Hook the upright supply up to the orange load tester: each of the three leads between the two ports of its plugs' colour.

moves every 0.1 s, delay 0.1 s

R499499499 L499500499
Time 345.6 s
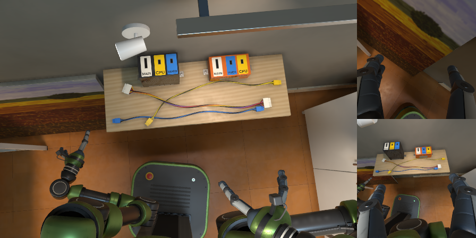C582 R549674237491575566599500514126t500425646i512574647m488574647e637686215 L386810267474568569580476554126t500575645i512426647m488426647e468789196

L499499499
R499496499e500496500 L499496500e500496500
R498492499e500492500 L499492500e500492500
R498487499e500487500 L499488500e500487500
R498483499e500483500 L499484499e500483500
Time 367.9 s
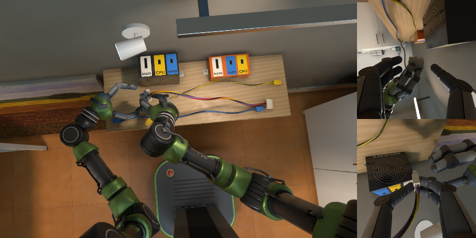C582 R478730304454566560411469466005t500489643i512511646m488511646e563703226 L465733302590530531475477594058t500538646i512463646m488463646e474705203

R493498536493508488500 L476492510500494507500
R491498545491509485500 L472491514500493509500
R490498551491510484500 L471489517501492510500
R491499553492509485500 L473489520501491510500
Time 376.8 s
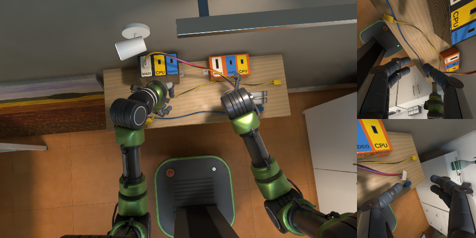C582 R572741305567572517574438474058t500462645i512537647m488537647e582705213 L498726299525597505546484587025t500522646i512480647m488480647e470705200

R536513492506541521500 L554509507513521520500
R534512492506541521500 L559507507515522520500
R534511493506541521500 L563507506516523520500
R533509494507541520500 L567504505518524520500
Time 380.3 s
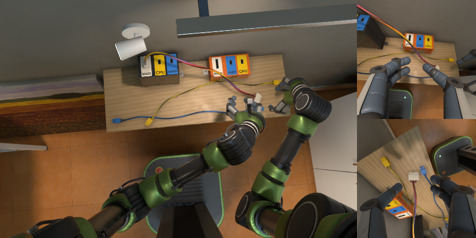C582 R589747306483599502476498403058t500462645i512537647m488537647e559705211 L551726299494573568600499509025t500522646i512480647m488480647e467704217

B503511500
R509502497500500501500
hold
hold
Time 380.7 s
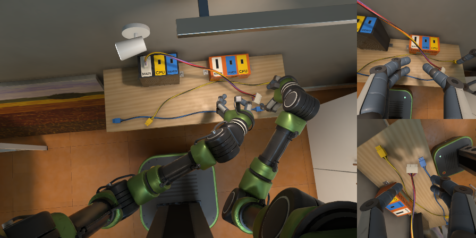C582 R586747307483599502475498403058t500462645i512537647m488537647e551705213 L548726300494573568600500509025t500522646i512480647m488480647e460704219

hold
hold
hold
hold
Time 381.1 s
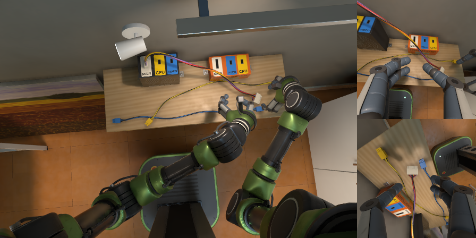C582 R585747307484599502476498403058t500462645i512537647m488537647e552705213 L547726300494573568600500509025t500522646i512480647m488480647e460704219

R503500498
L503499498
hold
hold
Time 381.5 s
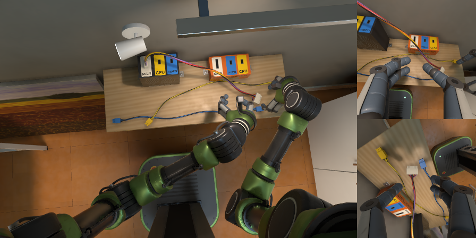C582 R586747307483599502475498403058t500462645i512537647m488537647e552705213 L548726300494573568600500509025t500522646i512480647m488480647e460704219

hold
R498501499
R499512501500500501500
R500524503501500502500
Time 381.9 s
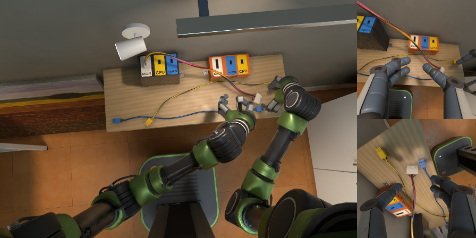C582 R586748307483599502475497403058t500462645i512537647m488537647e552705213 L548726300494573568600500509025t500522646i512480647m488480647e460704219

R500533505
R500537506501500502500
R499534506501500502500
R498529505501501502500 L498499499
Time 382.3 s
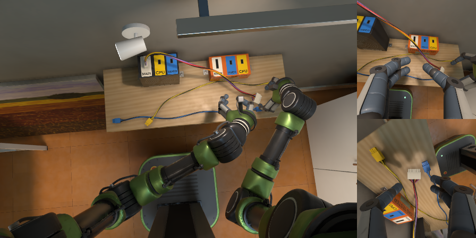C582 R586758309481598502476497403058t500462645i512537647m488537647e552705214 L548726300494573568600500509025t500522646i512480647m488480647e460704219

R499519502
R499510501
R499503500501500500500
R499501499
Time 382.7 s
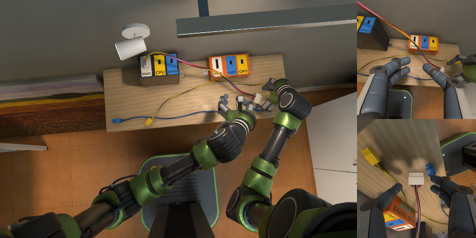C582 R586764310479598503475498403058t500462645i512537647m488537647e553705215 L548726300494573568600500509025t500522646i512480647m488480647e460704219

R499500499
hold
hold
R495501501500500501500t500504500i500497500m500497500
R490502502500501502500t500507499i500495499m500495499 L499499499
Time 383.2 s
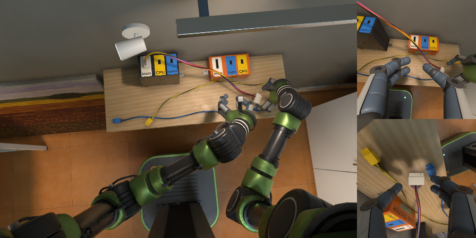C582 R586764310479598503475498403058t500462645i512537647m488537647e553705215 L548726300494573568600500509025t500522646i512480647m488480647e460704219

R486504503501501503500t500503500i500497500m500497500
R485506503501502504500t500508499i500493499m500493499
R485508503501502504500t500499500i500501500m500501500
R486510503i500501500m500501500
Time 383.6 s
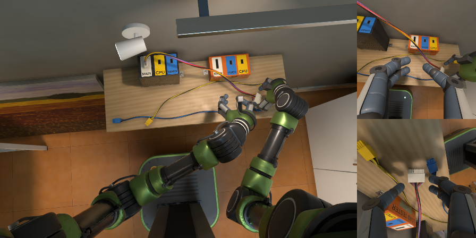C582 R582766312476597504474498404045t500469645i512531646m488531646e553705215 L548726300494573568600500509025t500522646i512480647m488480647e460704219

R489512503500501502500
R493513501
R500511499
R506509496
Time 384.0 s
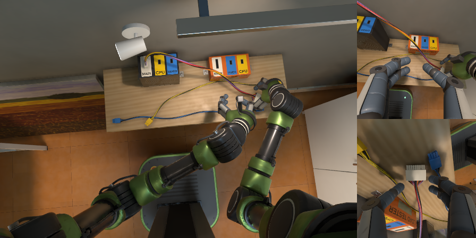C582 R579770313474596504473497404050t500466645i512533646m488533646e553705215 L548726300494573568600500509025t500522646i512480647m488480647e460704219

R510505495
R511503495t500503500i500496500m500496500
R508500496t500504500i500495500m500495500
R505500497t500504500m500495500
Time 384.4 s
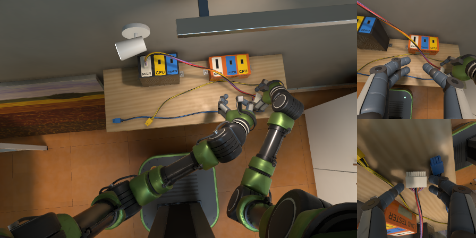C582 R582772312474596504473497404047t500467645i512531646m488531646e553705216 L548726300494573568600500509025t500522646i512480647m488480647e460704219

Rt500504500i500495500m500495500
R501499498t500504500i500495500m500495500
Rt500504500
Rt500504499i500497499m500497499
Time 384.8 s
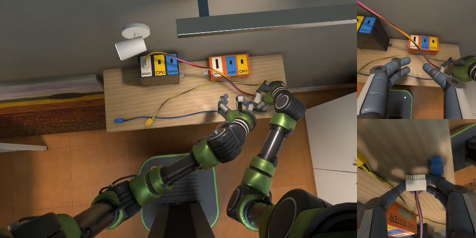C582 R583772311474596504473497404038t500471645i512527647m488526647e553705216 L548726300494573568600500509025t500522646i512480647m488480647e460704219

Rt500515496i500489497m500489497
Rt500524491i500482494m500483494
R498497499501500501500t500518494i500485496m500486496
R496489500501499502500t500518494i500484495m500484495 L497500498500500499500
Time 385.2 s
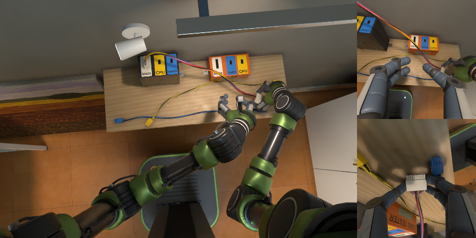C582 R583772311474596504473497404035t500474644i512526646m488525646e553705216 L548726300494573568600500509025t500522646i512480647m488480647e460704219

R491479500500499505500 L496499497499500498500
R483472501500497510500 L494499496498500497500
R473469501500495515500 L493499495497501496500
R467471501501492519500t500516495i500479494m500497500 L493500495497501495500
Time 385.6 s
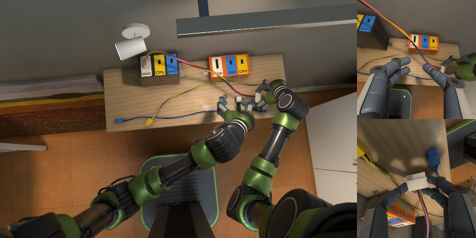C582 R579766311467594504475496403028t500476644i512528646m488515643e553705216 L547726299496574567600498509025t500522646i512480647m488480647e459704218

R464474500502490521500t500515496i500483496m500496500 L492499495497501495500
R464478499503489522500t500514496 L492499494497501495500
R464480499503489522500t500512497i500484496m500496499 L492499494497501495500
R466483499504488521500t500510497i500484496m500497499 L492499494497501495500
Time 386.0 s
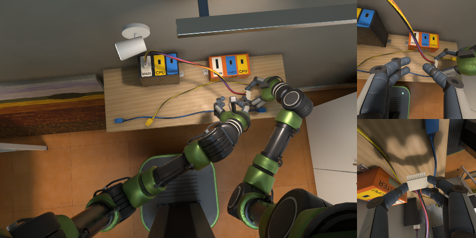C582 R568758312447585502486493401028t500477644i512528647m488515644e554705217 L545726298500577564599493508025t500522646i512480647m488480647e456705217

R467484499504488521500t500509498i500486497m500499500 L492500494497501495500
R469484498505488521500t500507498i500487497m500500501 L492500495497501495500
R470484498506488521500t500506499i500488498m500501501 L493500495497501495500
R473484498508488521500t500506499i500489498 L494499495497501496500
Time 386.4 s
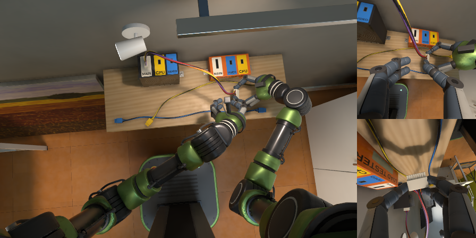C582 R557753311429570497501496400029t500476644i512528647m488516645e555705220 L543726296505579561599488507025t500522646i512480647m488480647e452705215

R475483498509489520500t500505499m500502500 L494499495498500497500
R478483498509490520500t500504499i500490498 L494499496498500497500
R480482498509491519500t500503500i500491499m500503501 L495500497
R484483499509492518500t500502500i500492499m500504501 L496500498499501498500
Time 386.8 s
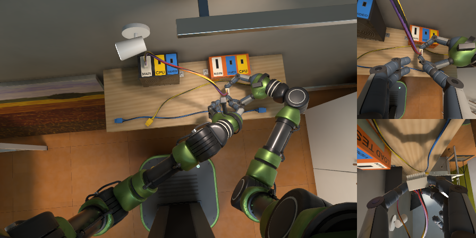C582 R549747311416553493513507401029t500476645i512528647m488516645e557705222 L541726295509580559598484507025t500522646i512480647m488480647e450705214

R487485499508494515500 L498500498
R492490499506496510500
R495494499 L499499498
R497497499502499503500t500502500i500493499
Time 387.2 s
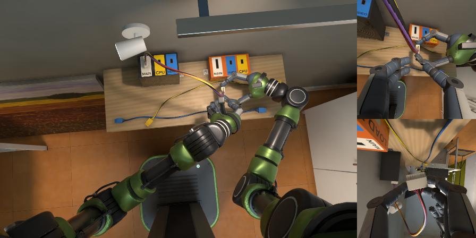C582 R545743311409540491517517403032t500475645i512528648m488519645e558705225 L541726295510580559598483506025t500522646i512480647m488480647e449705213

Ri500494499
Rt500502500m500502501
Ri500495499
hold
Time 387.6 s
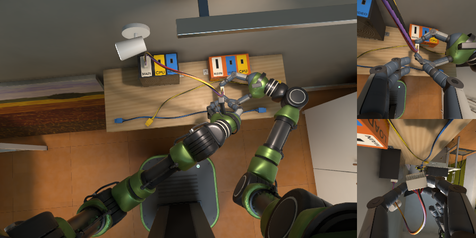C582 R545742311408539491517519403033t500474646i512528648m488520646e558705225 L541726295510580559598483506025t500522646i512480647m488480647e449705213

Rt500502499
hold
Ri500496499
L499501500
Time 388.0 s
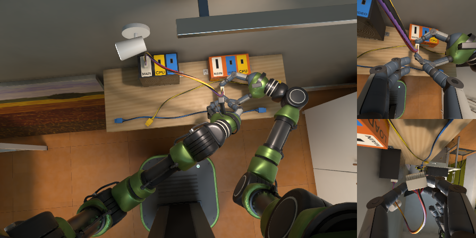C582 R545742311408539491517519403033t500474645i512528648m488520646e558705225 L541726295510580559598483506025t500522646i512480647m488480647e449705213

Ri500495499m500499500 L500507505504499499500
Rt500504499i500494498 L500515512508497499500
L501525519512496498500
L502531525514496498500
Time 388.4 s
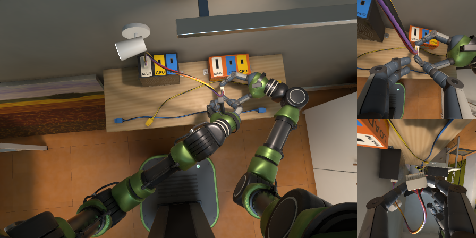C582 R545742311408539491517519403032t500474645i512527647m488520646e558705225 L541729297510578562598482507025t500522646i512480647m488480647e449705213

L503531526511498499500
L502527525507499499500
Rt500504499i500494499m500499499 L501521520
L501515514t500496500i500504500m500504500
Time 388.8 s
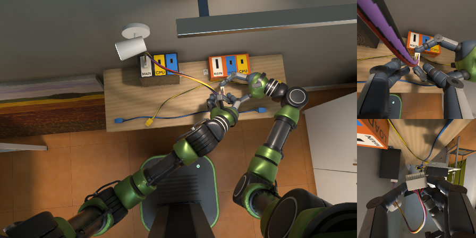C582 R545742311408539491517519403032t500474645i512527647m488519646e558705225 L542739307509570571598480508025t500522646i512480647m488480647e450705214

L501509508t500495500i500505500m500505500
Rt500505499i500493499m500498500 L500504504t500495500i500505500m500505500
Rt500506499i500492499 L499502502t500495500i500505500m500505500
Ri500491498m500497499 Lt500495500i500505500m500505500
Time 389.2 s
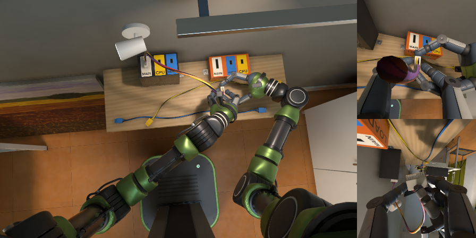C582 R545742311408539491517519403032t500474645i512527647m488519646e558705225 L542742309509570571598480508015t500517646i512484647m488484647e451705215

Ri500492498m500499499 Lt500495500i500505500m500505500
Rt500504499i500493498 Lt500501500i500505500m500505500
Rt500503500i500494499m500502501 Lt500492497i500506498m500506498
Rt500503499 Lt500476487i500517491m500517491
Rt500502499i500495499 Lt500463475i500527484m500527484
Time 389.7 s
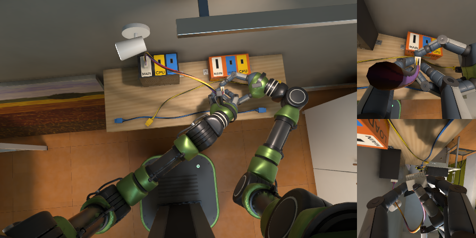C582 R545743311408539491517519403031t500474645i512527647m488518645e558705225 L542742309509570571598480508009t500515646i512488647m488489647e452705215

R500499499t500501500i500498500m500500499 Lt500461471i500532481m500531481
R501499499t500499500i500501500 Lt500462473
R502500500t500498500i500502499m500501499 L499499498
R503500500t500497500i500503499m500503500
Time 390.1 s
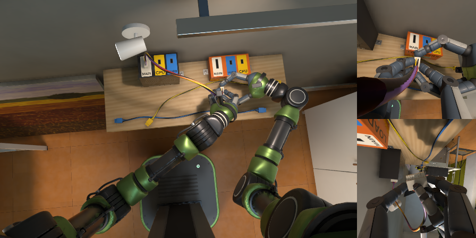C582 R545742311408539491517519403033t500474645i512529648m488519645e558705225 L542742309509570571598480508005t500511644i512489646m488489646e452705215

R508501501t500496500i500504500m500504500
R513501501t500490500i500509500m500516501
R519502502i500506499m500519501
R522503503i500503499m500519501
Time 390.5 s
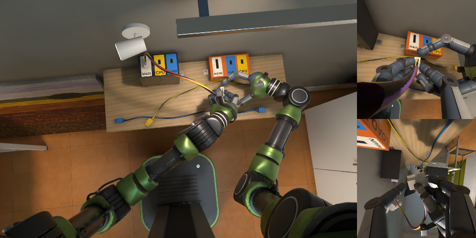C582 R548743312408539491517519403048t500466645i512535647m488528646e560705227 L542742309509570571598480508005t500511644i512489646m488489646e452705215

R518502502m500507500
R511501501m500499500
R505500500
hold
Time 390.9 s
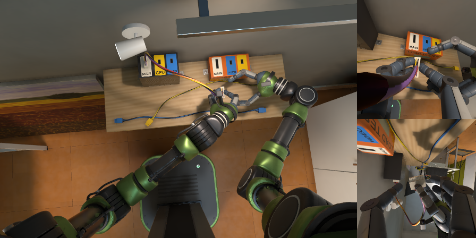C582 R553744313408539491517519403058t500463645i512536647m488539646e562705230 L542742309509570571598480508005t500511644i512489646m488489646e452705215

hold
hold
R503499501500505498500 L499502508497499503500
R508500502501511496500 L499505517492499506500
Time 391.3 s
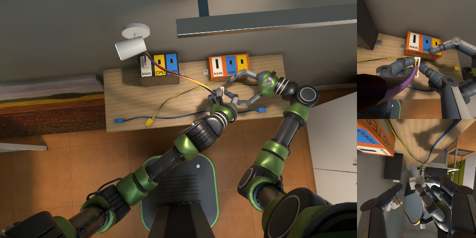C582 R554744313408539492517518403057t500463645i512536647m488537646e562705230 L542742310508570571598480508005t500511644i512489646m488489646e452705215

R511501505502516494500 L499508528488499509500
R512501507502519493500 L500510535485498510500
R511500509502520492500 L499512540483498512500
R510500510502521492500 L499512543482498512500
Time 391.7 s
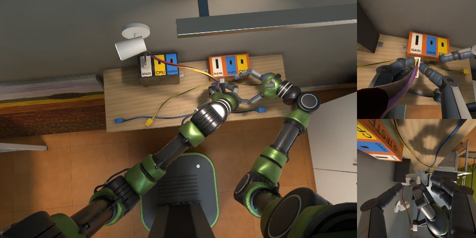C582 R558744316411546509500520402057t500463645i512536647m488537646e558705224 L542746320499580560599492512005t500511644i512489646m488489646e462703225

R509499511503521492500 L498512546483498512500
R508498512503521492500 L497512547485499510500
R506497512503521492500 L496510544489499507500
R505496513503521492500 L496508538
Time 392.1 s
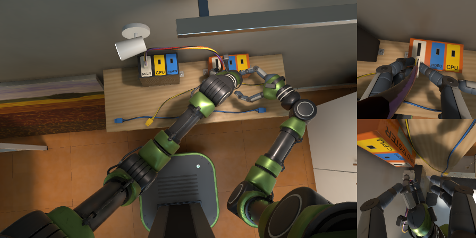C582 R561744320420553530479523405057t500462645i512536647m488537646e553705216 L541751334488588545599506514005t500511644i512489646m488489646e473696242

R503494512504520493500 L496507530
R503493511504519493500 L497506522
R502492509504516494500
R501493507503513495500 L499501506
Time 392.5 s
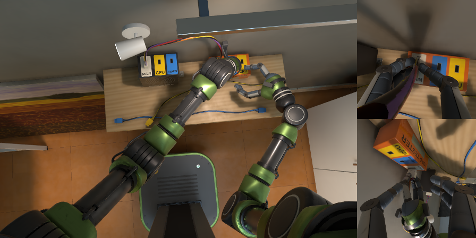C582 R563743325433557548462529412057t500462645i512536647m488537646e549704209 L541753343487589543599508514005t500511644i512489646m488489646e477692249

R500495504503508497500
L499499500
hold
hold
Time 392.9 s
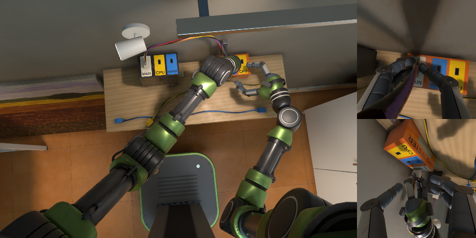C582 R563742326438557553457532416057t500462645i512536647m488537646e548704207 L541753343487589543599508514005t500511644i512489646m488489646e477691250

R499499499
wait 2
L500501499500500501500t500461471i500533480m500533480
L500502499
L500504499
L500504499
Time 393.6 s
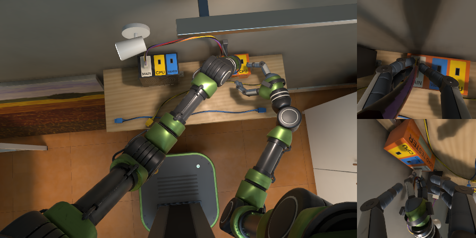C582 R563742326438557554457532416057t500462645i512536647m488537646e548704207 L541754343486589543599509514005t500511644i512489646m488489646e477691250

L500505498
L499506498
L499507498
L499508498
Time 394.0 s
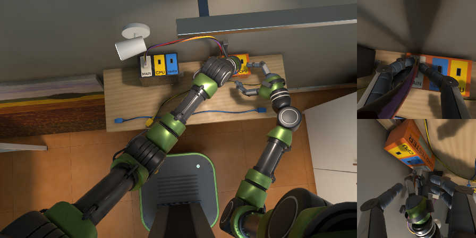C582 R563742326438557554457532416057t500462645i512536647m488537646e548704207 L541755343486589543599509514005t500511644i512489646m488489646e478691250

L499510498
L499512498499500501500
L499513497
L499515497
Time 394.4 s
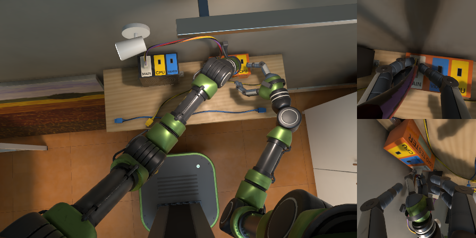C582 R563742326438557554457532416057t500462645i512536647m488537646e548704207 L541756343486589544599509514005t500510643i512488646m488488646e478690251

L499517496499500501500
R500499500 L499515496499500501500
L498515496
hold
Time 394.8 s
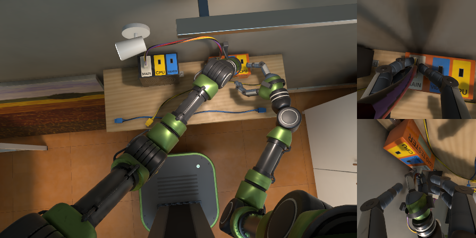C582 R563742326438557554457532416057t500462645i512536647m488537646e548704207 L541757343485588544599510514005t500510643i512488646m488488646e479690251

L498510497
L498505497
L498501498
L498498499
L498497499
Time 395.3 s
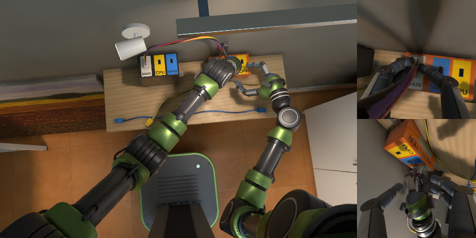C582 R563742326438557554457532416057t500462645i512536647m488537646e548704207 L541757343484589543598511514005t500510643i512488646m488488646e479690251

hold
hold
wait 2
Lt500465476i500531483m500531483
L499499499t500481490i500517492m500517492
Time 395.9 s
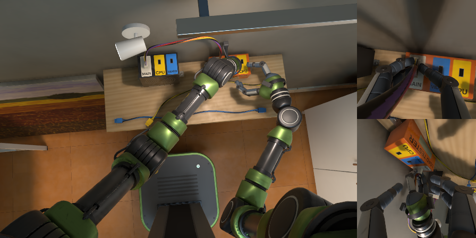C582 R563742326438557554457532416057t500462645i512536647m488537646e548704207 L541757343484589543598511514005t500511643i512488646m488488646e479690251

Lt500502500i500499499m500499499
Lt500509502i500493500m500493500
L499499499t500510502i500492500m500492500
Lt500509502i500493501m500493501
Lt500503501i500497501m500497501
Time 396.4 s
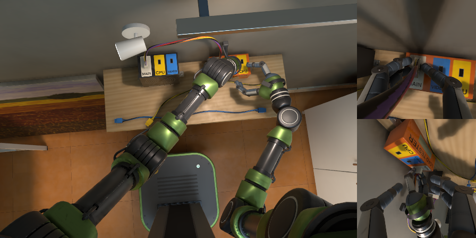C582 R563742326438557554457532416057t500462645i512536647m488537646e548704207 L541757344485589543598510514020t500519645i512482646m488482646e479690251

hold
Lt500499500i500501500m500501500
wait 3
R508492488500499499500t500508500i500492500m500492500 L500498488
R517485476500497497500t500512500i500488500m500488500 L502496475
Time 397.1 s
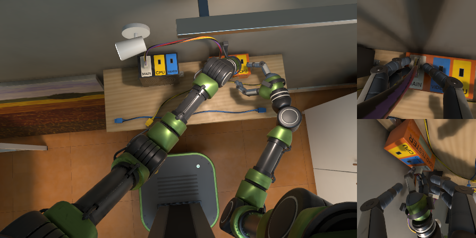C582 R563741326438557553457532416054t500464645i512535647m488536646e548704206 L541757343485589543598510514023t500521646i512480647m488481647e478690250

R519476461501491490500t500512500i500488500m500488500 L504495457
R512473453501483483500t500507500i500493500 L504494444t500503500i500496500m500496500
R499475456502476476500t500507498i500495499m500495499 L498492434499498500500t500507500i500492500m500492500
R487481464503471471500t500503500i500497500m500498500 L489488432497494498500
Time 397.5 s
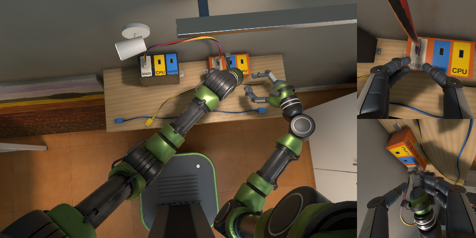C582 R568734313440566545475538411031t500476645i512524646m488524646e543703204 L542755327485589542598510514029t500524646i512477647m488477647e474697239

R478486476504468469500t500505499i500496499m500496499 L474479438494489496500
R472490484505466468500t500514495i500488497m500489497 L460472447491484495500
R468491490506465468500t500501500i500498500m500499500 L449466454489481494500
R465491492508465468500t500508497i500493498m500493498 L443464459488479493500
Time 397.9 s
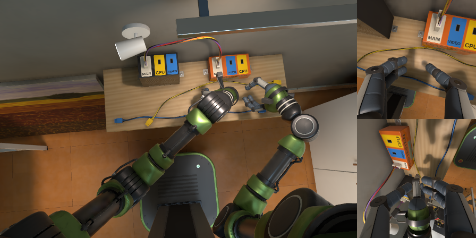C582 R561731306453583530522543412014t500486642i512516645m488517644e544703202 L532748309484593533596507527038t500528646i512473647m488473647e462703226

R463490494510464468500t500493503i500505502m500503502 L437468463488477492500
R461489494512463469500 L431475468487476492500
R459487495513463469500t500493503m500504502 L426485473487476492500
R457486495515462470500 L423494478486476492500
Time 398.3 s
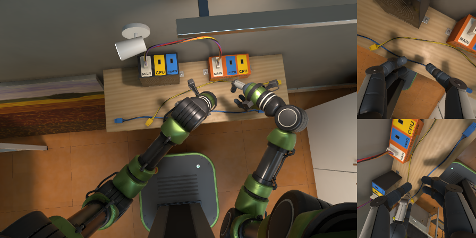C582 R551729305472593525563538432022t500481645i512519646m488519646e547703200 L515740299486597518588504547038t500528646i512473647m488473647e453705218

R455483495516462471500 L422503481486475491500
R454481495517462473500 L423509482487474490500
R454480494518463475500 L427514483488475489500
R455479493518465478500 L433516483490476489500
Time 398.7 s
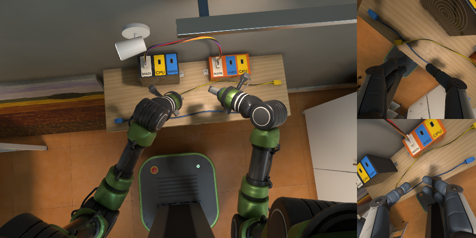C582 R537724304491594534593520470024t500479646i512520647m488520646e554703198 L490741293494600501573504568038t500528646i512473647m488473647e444705207

R460480492516470482500 L443517483492478489500
R467483492514476486500 L455515485494481491500
R478489494509484492500 L471511489496487494500
hold
